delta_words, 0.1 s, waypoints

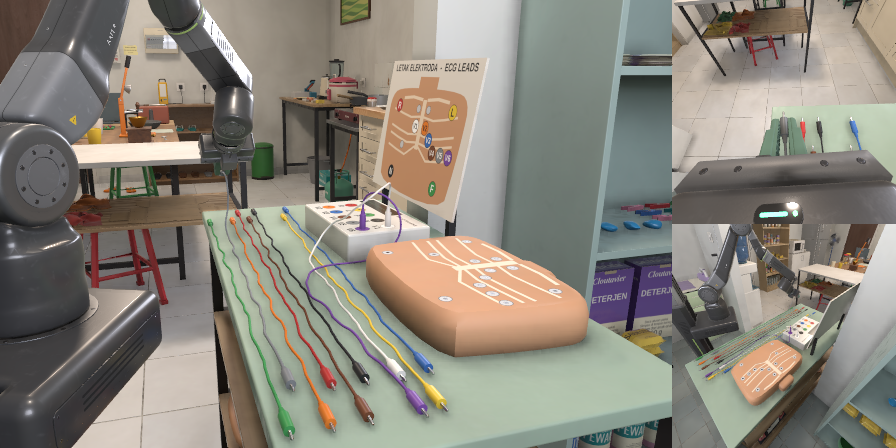R -259 217 1269, -28 61 74, 94 0 35, 11. Camera 342, 0 26 96, 100 0 0

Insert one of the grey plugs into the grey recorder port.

R right 0 tipaway 0 close 10
